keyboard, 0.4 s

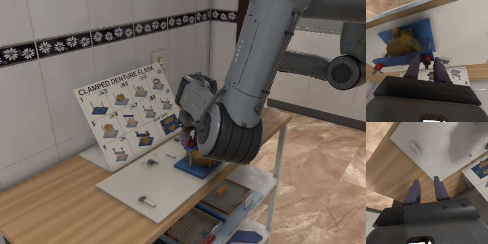R 221 490 1216, -19 97 15, -91 -12 -39, 36. L 21 508 898, -14 95 28, -89 0 -46, 36. Base. Camera 633, 0 44 90, 100 1 0

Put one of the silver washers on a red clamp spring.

R> a55 f40 w55 k5 l6 z6 L> a30 r58 s25 q9 l2
